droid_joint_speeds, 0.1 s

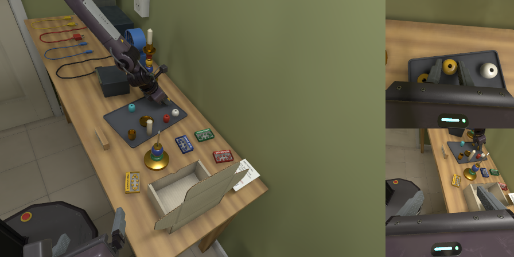R joints -14 46 3 105 -76 10 162, 354 -191 211, 10 82 -57, 91 16 38, 110. L joints 56 39 -111 57 -9 -26 -55, 606 378 23, 59 23 -78, 36 -93 0, 30. Torso joints 931. Base. Camera 434 -366 713, 27 61 -74, 96 -22 17

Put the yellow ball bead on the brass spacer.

[0.00, 0.00, 0.00, 0.00, 0.00, 0.00, 0.00, 0.00, 0.02, 0.03, 0.00, 0.07, -0.01, -0.04, 0.00, 0.77, 0.000, 0.000, 0.000, 0.00]
